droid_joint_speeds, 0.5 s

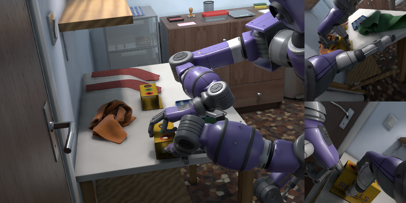R joints 110 33 -89 123 13 -110 99, 565 -109 825, 41 -17 -89, 82 -35 45, 49, tips 16 -1 124, 20 35 71, 4 91 126, -12 93 122. L joints 100 21 -57 75 88 -82 -54, 564 5 766, 1 2 -100, 16 99 2, 66, tips 123 -19 41, 21 -42 64, 5 -158 96, -20 -150 92. Torso joints 262. Base. Camera 984 797 1432, -35 -83 -43, -90 43 -8

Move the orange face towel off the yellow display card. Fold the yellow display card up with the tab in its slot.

[0.00, 0.01, 0.00, 0.00, 0.00, 0.01, 0.00, 0.51, -0.008, -0.012, 0.000, -0.002, 0.004, 0.003, 0.000, 0.000, 0.000, 0.000, 0.000, 0.000, 0.00, 0.00, 0.00, 0.00, 0.00, 0.00, 0.00, 0.47, 0.000, 0.000, 0.000, 0.000, 0.000, 0.000, -0.007, 0.005, 0.005, 0.003, 0.003, 0.005, 0.000, 0.000, 0.000, 0.000]
